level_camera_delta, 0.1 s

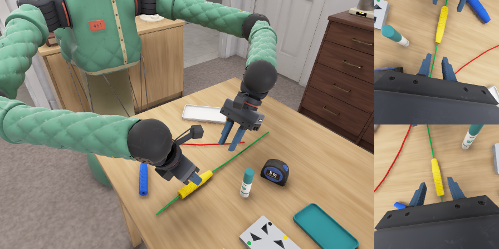R 6 510 425, 38 86 34, 66 0 -75, 53. L 117 498 524, -37 87 -34, -67 0 74, 27. Camera 589, 0 63 78, 100 0 0

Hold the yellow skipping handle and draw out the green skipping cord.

R500527499 L500535499
